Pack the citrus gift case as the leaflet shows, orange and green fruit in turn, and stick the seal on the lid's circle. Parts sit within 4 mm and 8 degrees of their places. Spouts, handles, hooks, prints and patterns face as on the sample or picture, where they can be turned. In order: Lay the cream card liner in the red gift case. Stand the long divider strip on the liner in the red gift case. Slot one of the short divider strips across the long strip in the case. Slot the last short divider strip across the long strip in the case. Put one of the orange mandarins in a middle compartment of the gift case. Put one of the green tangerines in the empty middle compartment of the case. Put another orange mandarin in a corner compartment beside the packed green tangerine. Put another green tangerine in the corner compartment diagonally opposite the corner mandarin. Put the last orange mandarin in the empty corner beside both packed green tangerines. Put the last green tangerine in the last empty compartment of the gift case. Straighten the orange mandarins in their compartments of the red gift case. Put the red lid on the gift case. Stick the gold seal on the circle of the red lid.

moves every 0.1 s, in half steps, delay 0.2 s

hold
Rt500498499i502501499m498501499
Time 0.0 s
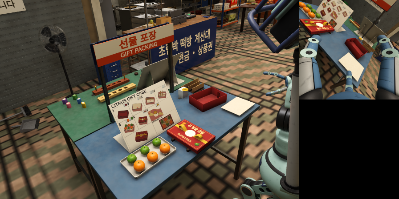C531 R651652518409525533534501594142t500418647i571541647m429541647e664565475

Rt500490495i509505495m491505495
Rt500481488i517510489m483510489
Rt500477483i521512484m479512484
Rt500483485i517510486m483510486
hold
Rt500497497
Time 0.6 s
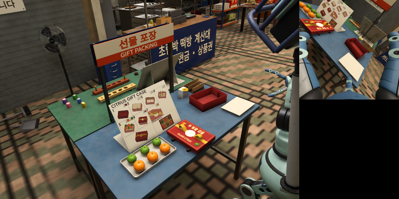C531 R651652518409525533534501594142t500393628i593554631m407554631e664565475

hold
hold
R497504505501500494500
R494508515505498484500
R488516528507496472500
R482522538511494462500
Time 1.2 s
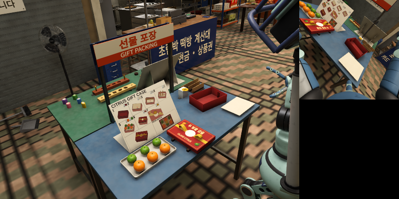C531 R651653519410529533534498594142t500391627i596555629m404555629e662564474

R478528545510490455500
R476530549510488450500
R478530550510486450500
R477532551509484449500
R476532553509482449500
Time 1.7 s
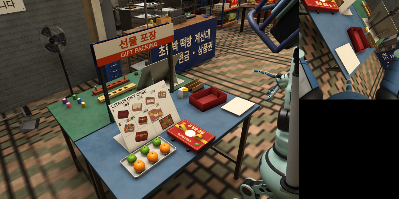C531 R646661530424558529520479596142t500391627i596555629m404555629e649561471

R475532555508480451500
R472534556505476452500
R472536556502474453500
R473538558501472454500
R472540560500472456500
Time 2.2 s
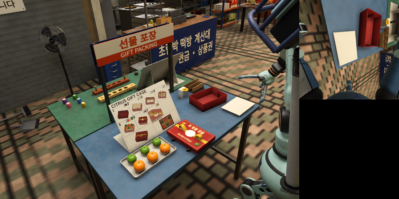C531 R640671544452585520488471595142t500391627i596555629m404555629e640562473

R469542565496468459500
R468542567493466461500
R471550566492466463500
R472558560491468467500
R478566545491474476500
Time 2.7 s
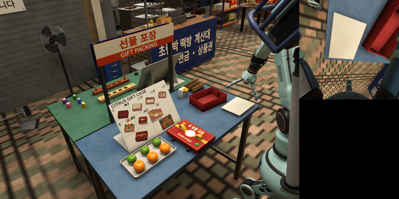C531 R632684563488599506448489584142t500391627i596555629m404555629e634571489

R488568525495484485500
R496558511500492493500
R498542503
R500524500500500500500
R501510498
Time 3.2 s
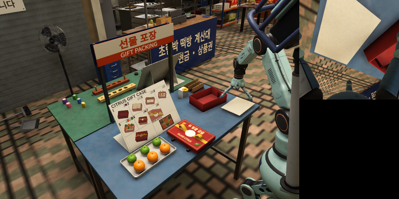C531 R629700570500600500435500576142t500391627i596555629m404555629e630583502

hold
hold
hold
R500502500
R498514496
R496526491
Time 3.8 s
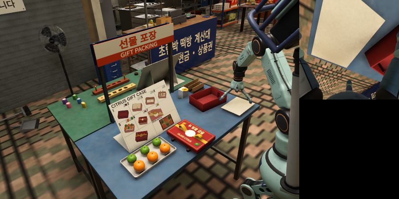C531 R629701569500600500436500576142t500391627i596555629m404555629e630583503

R494534490
R494540490
R497538494
R498532496
R499524497
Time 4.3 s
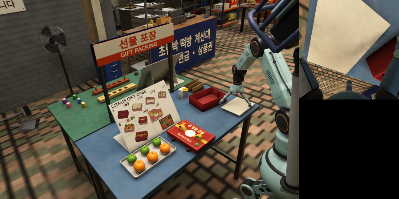C531 R628710567500600500436500577142t500391627i596555629m404555629e629587506

R501520498
R500510500
hold
R500500500
hold
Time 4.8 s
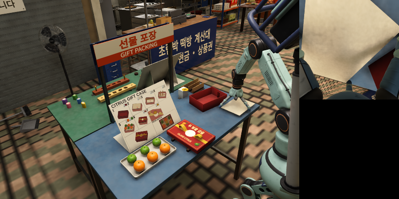C531 R628715567500600500436500576142t500391627i596555629m404555629e628589508

Rt500505504i495497504m505497504
hold
Rt500505504
Rt500501501i496497503m504497503
Ri496497502m504497502
Ri496497502m504497502
Ri495497503m505497503
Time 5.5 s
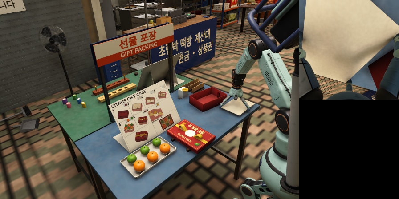C531 R628714567500600500436500576142t500393629i587551634m413551634e628589508

Rt500499499i495497504m505497504
Ri495497504m505497504
hold
Rt500500499i496497504m504497504
hold
Ri495497504m504497504
Ri494496505m506496505
Ri493496505m507495505
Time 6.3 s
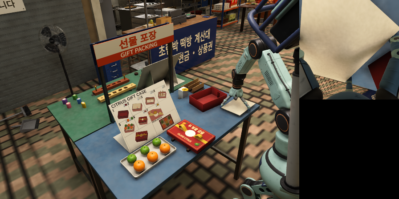C531 R628714567500600500436500576142t500392627i584549638m417549638e628589508

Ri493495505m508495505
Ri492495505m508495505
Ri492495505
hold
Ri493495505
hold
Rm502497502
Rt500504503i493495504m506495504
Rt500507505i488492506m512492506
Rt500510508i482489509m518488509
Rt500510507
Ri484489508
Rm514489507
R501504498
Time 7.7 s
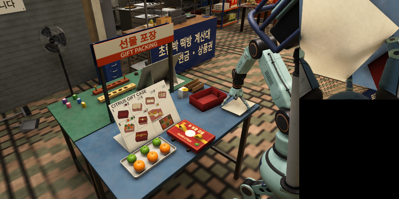C531 R627714567499600501435499576142t500392628i578548641m423547642e629588507

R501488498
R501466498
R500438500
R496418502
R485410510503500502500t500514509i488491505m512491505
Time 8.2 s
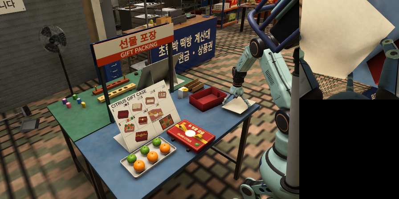C531 R628706567500600500436500577142t500399633i567540646m434540647e629584504

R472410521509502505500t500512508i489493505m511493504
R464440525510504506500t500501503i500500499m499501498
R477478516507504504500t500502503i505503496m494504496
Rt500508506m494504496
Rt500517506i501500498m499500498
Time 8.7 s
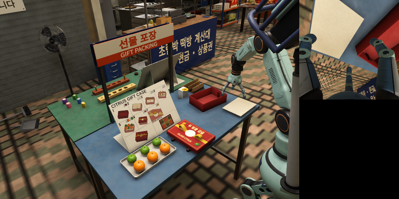C531 R621688571497600507438493578138t500410642i561535648m439535648e628577496

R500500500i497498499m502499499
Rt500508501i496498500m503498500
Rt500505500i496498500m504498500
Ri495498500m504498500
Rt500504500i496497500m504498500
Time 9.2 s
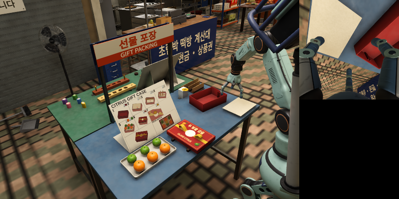C531 R621688571496600507438493578121t500427647i558533647m442534647e628577496

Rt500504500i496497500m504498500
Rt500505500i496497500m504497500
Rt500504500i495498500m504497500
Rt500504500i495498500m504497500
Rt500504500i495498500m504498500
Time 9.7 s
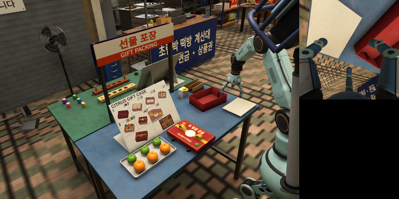C531 R621688571496600507438493578107t500434647i551529646m448530647e628577496

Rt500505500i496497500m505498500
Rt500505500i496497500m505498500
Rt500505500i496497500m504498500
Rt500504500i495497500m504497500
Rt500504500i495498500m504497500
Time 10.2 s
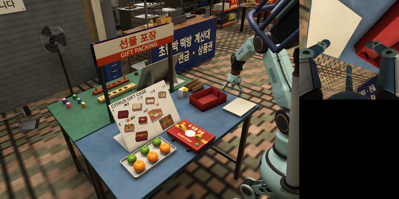C531 R621688571496600507438493578093t500441647i545526646m454527647e628577496

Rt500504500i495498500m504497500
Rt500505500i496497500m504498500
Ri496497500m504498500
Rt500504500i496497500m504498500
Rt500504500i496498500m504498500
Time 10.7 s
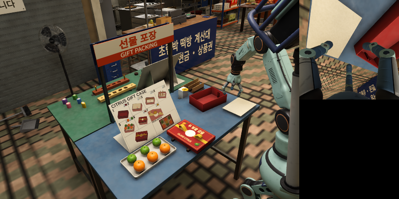C531 R621688571496600507438493578080t500447647i539522646m459524647e628577496

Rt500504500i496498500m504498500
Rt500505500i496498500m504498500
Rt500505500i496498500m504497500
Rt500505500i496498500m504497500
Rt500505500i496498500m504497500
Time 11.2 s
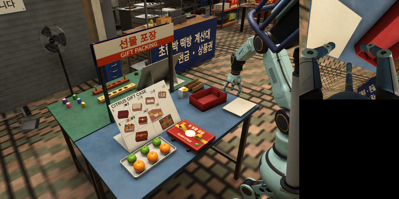C531 R621688571496600507438493578066t500455647i533519647m465520647e628577496

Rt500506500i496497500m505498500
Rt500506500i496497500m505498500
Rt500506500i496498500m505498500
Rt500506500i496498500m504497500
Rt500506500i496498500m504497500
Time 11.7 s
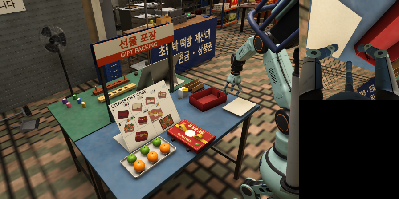C531 R621688571496600507438493578051t500464647i527515647m472517647e628577496

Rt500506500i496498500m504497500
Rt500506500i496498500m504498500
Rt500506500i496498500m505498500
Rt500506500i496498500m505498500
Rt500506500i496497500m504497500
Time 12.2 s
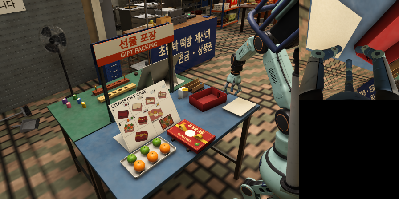C531 R621688571496600507438493578037t500472647i522513647m477513647e628577496

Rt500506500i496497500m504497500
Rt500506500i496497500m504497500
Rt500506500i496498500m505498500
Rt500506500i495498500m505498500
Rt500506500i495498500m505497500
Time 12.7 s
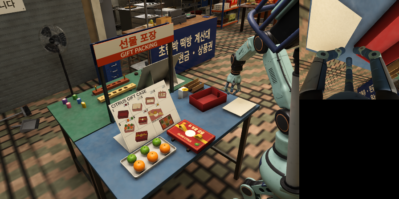C531 R621688571496600507438493578019t500483647i516509647m484509647e628577496

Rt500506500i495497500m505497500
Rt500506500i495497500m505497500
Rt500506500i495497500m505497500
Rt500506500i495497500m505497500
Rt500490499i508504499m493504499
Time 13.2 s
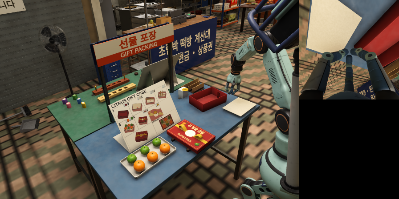C531 R621688571496600507438493578002t500492647i508505647m491505647e628577496

Rt500476500i522512501m481511499
Rt500469501i524514500m476514500
Rt500464500i533519500m467519500
Rt500469500i528516500m470517501
Rt500462499i536521499m463521500
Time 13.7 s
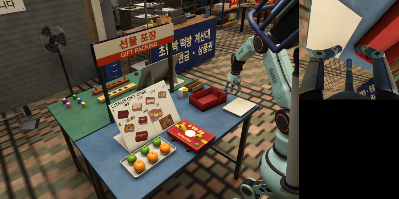C531 R621688571496600507438493578072t500454648i538522648m463522647e628577496

Rt500463495i536521494m464521494
Rt500462485i533519486m466519486
Rt500469482i528516482m472516482
Rt500479485i520512485m480512485
Ri512507491
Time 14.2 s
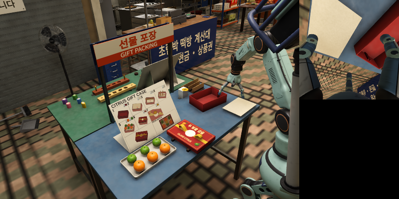C531 R621688571496600507438493578142t500400635i587550635m412551635e628577496

Rm495503496
hold
R505508496498500499500t500499499
R512520491497500498500
R521534484495500497500
